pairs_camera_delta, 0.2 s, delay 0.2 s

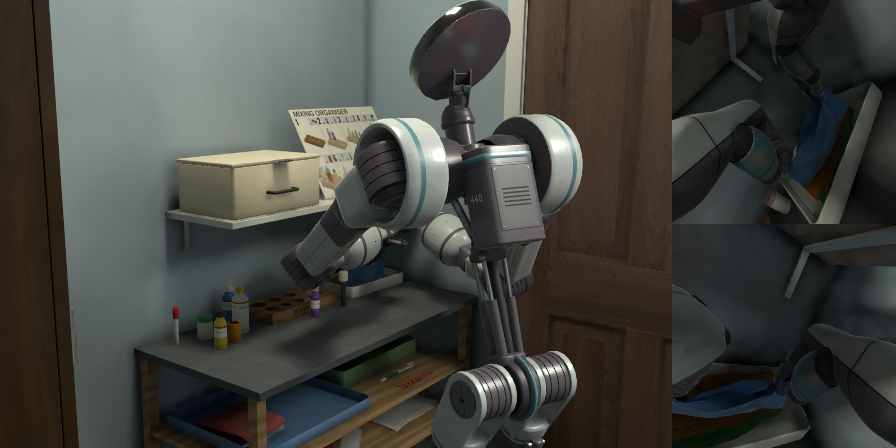R 153 98 2680, -28 87 41, -31 -48 82, 3, tips 20 47 153, 30 65 156, 6 76 153. L 55 125 2568, -39 79 47, 16 56 -81, 0, tips 21 -43 153, 30 -62 155, 6 -59 153. Base. Camera 718, 0 -98 -19

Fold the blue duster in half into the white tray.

R: position x=-20 y=+18 z=+24 rotation rx=+0.0 ry=-1.6 rz=-1.8 grip=-3 thumb thumb_x=+2 thumb_y=+11 thumb_z=-3 index index_x=-1 index_y=-10 index_z=-3 middle middle_x=+0 middle_y=+0 middle_z=+0 | L: position x=-19 y=+19 z=+24 rotation rx=-0.6 ry=-0.5 rz=-1.6 grip=+1 thumb thumb_x=+1 thumb_y=-9 thumb_z=-2 index index_x=+0 index_y=+7 index_z=-2 middle middle_x=+0 middle_y=+1 middle_z=+0 | base forward=+0 left=+0 turn_left=+0.0
